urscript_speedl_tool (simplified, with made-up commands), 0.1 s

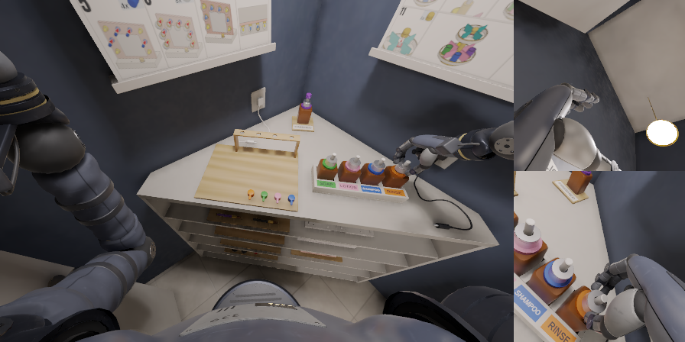R 440 401 338, -1 100 0, -10 0 100, 29, tips 15 24 124, 24 69 125, 6 67 126, -10 40 66, -21 39 60. L -232 -42 208, 62 -70 35, 67 71 24, 96, tips 15 12 123, 21 -106 124, 4 -106 125, -13 -107 122, -28 -104 102. Camera 1394, 0 78 62, 100 0 0

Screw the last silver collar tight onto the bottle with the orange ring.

right: speedl(in_tool([0.002, -0.003, 0.007, 0.03, 0.03, 1.39]), a=5)
right: rq_move(180)
right: set_thumb([0.000, 0.000, 0.000])
right: set_index([0.000, -0.011, 0.010])
right: set_middle([0.000, 0.000, 0.000])
right: set_ring([0.000, 0.000, 0.000])
right: set_little([0.000, 0.000, 0.000])
left: speedl(in_tool([0.000, 0.000, 0.000, 0.00, 0.00, 0.00]), a=5)
left: rq_move(0)
left: set_thumb([0.000, 0.000, 0.000])
left: set_index([0.000, 0.000, 0.000])
left: set_middle([0.000, 0.000, 0.000])
left: set_ring([0.000, 0.000, 0.000])
left: set_little([0.000, 0.000, 0.000])
